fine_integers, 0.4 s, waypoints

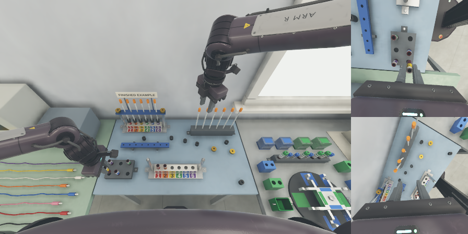R 515 -123 1163, 0 1 -100, -86 -50 0, 38. L 327 307 961, 0 0 -100, -100 0 0, 15. Base. Head 0 52. Camera 130 3 1583, 61 0 -79, 0 -100 0
51455,-12306,116266,-27201,15610,16,3790,32743,30730,96134,-22175,22229,-34,1549,0,0,0,-4,9069

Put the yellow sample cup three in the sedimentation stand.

51549,-12381,116214,-27192,15607,34,3790,30535,15856,101095,-22172,22239,9,1350,-1,-7,-2,0,9071
